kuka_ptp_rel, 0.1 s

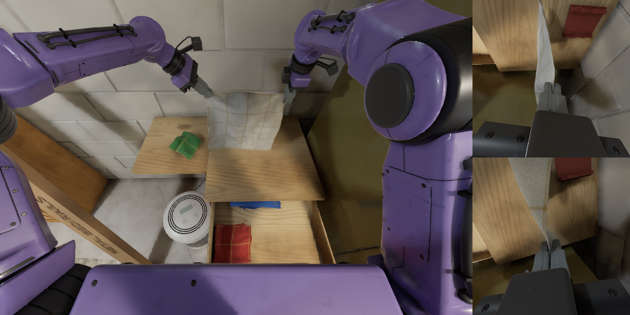R joints 145 -13 -7 72 37 -73 -73, 632 -187 1189, 22 1 -98, 98 0 22, 6. L joints 134 25 42 73 3 -66 120, 628 99 1213, 19 -57 -80, 97 -1 24, 2. Torso joints 824. Base. Head 0 54. Camera 123 1 1530, 58 0 -81, 0 -100 0

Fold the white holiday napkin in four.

R: PTP_REL {A1 0.51, A2 -0.36, A3 0.30, A4 0.70, A5 -1.22, A6 1.12, A7 0.30}
R: GRIP(0.4)
L: PTP_REL {A1 -0.75, A2 0.54, A3 0.35, A4 0.10, A5 0.19, A6 0.57, A7 -0.94}
L: GRIP(0.0)
